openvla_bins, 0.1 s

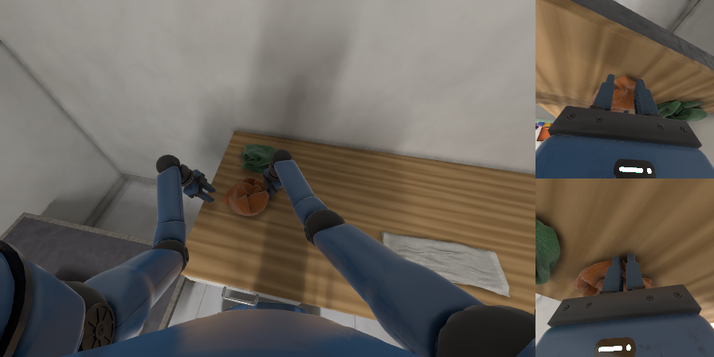R 12 57 958, -17 56 81, 56 73 -39, 12. L -238 68 902, 45 50 74, -2 -82 57, 36. Base. Head 3 54. Camera 1630, 0 -58 -81

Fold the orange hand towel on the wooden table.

127 128 128 128 128 128 22 128 128 128 128 128 128 98 128 128 128 128 128
